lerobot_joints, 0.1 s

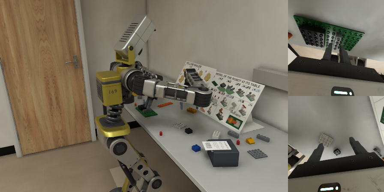R joints 78 44 -75 117 85 -98 6, 383 -148 115, 1 2 -100, 91 -41 0, 83. L joints 78 48 -97 129 97 -87 80, 231 149 45, -40 0 -92, -1 -100 0, 24. Torso joints 369. Base. Camera -376 -1285 644, 36 88 -32, 92 -39 -4
{"right_j1.pos": 77.6, "right_j2.pos": 44.2, "right_j3.pos": -75.3, "right_j4.pos": 117.2, "right_j5.pos": 84.8, "right_j6.pos": -98.1, "right_j7.pos": 5.9, "right_grip.pos": 76, "left_j1.pos": 78.0, "left_j2.pos": 47.9, "left_j3.pos": -96.5, "left_j4.pos": 129.2, "left_j5.pos": 97.5, "left_j6.pos": -86.7, "left_j7.pos": 80.2, "left_grip.pos": 22, "t1.pos": 368.6, "forward.pos": 0.0, "left.pos": 0.0, "turn_left.pos": 0.0}

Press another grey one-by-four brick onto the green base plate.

{"right_j1.pos": 76.5, "right_j2.pos": 50.6, "right_j3.pos": -73.1, "right_j4.pos": 113.9, "right_j5.pos": 84.5, "right_j6.pos": -95.3, "right_j7.pos": 1.6, "right_grip.pos": 76, "left_j1.pos": 81.2, "left_j2.pos": 47.6, "left_j3.pos": -94.2, "left_j4.pos": 131.8, "left_j5.pos": 99.7, "left_j6.pos": -89.4, "left_j7.pos": 80.0, "left_grip.pos": 22, "t1.pos": 368.6, "forward.pos": -0.1, "left.pos": 0.0, "turn_left.pos": 0.0}
